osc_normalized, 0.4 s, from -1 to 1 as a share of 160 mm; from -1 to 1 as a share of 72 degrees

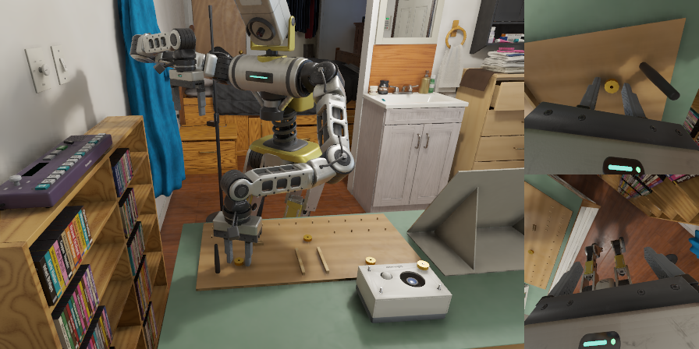R 320 -118 327, 0 0 -100, 0 -100 0, 110. L 502 253 24, 0 0 -100, 41 -91 0, 38. Base. Camera 1013 748 569, -71 -58 -40, -63 78 0

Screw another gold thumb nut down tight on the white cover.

[0.000, 0.000, 0.000, 0.000, 0.000, 0.000, -1.00, 0.000, 0.001, -0.003, 0.000, 0.000, 0.000, 0.72, 0.000, 0.000, 0.000]
